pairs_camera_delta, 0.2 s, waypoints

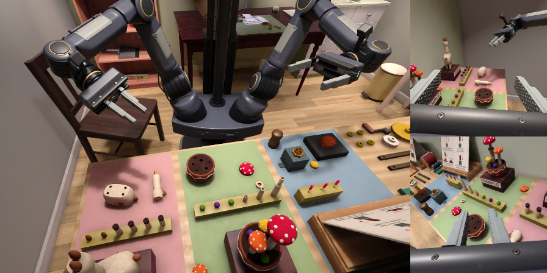R -169 -55 511, 80 60 2, -54 74 -40, 28. L 270 -159 540, -92 31 -22, -37 -58 72, 110. Base. Camera 591, 2 -69 -73

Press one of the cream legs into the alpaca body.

R: position x=+14 y=+45 z=-2 rotation rx=+4.4 ry=+3.1 rz=+9.3 | L: position x=+0 y=+0 z=+0 rotation rx=-0.1 ry=+0.0 rz=+0.0 | base forward=+0 left=+0 turn_left=+0.0
